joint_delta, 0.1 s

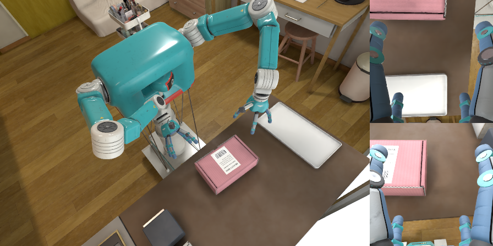R joints 107 33 -102 140 43 -101 -87, 399 -102 922, 82 -5 -58, -45 -68 -58, 126, tips 0 -72 123, 73 0 123, 0 73 123, -73 0 123. L joints 110 60 -107 97 120 -63 88, 493 208 929, 0 -17 -98, -75 -65 12, 126, tips 0 73 123, 73 0 123, 0 -73 123, -73 0 123. Torso joints 367. Base. Camera 810 -261 1739, -51 25 -82, 61 78 -14

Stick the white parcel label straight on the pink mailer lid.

R499499499499498500501500t500500500i500500500m500500500r500500500 L505502489499507505492500t500500500i500500500m500500499r500500500 T501
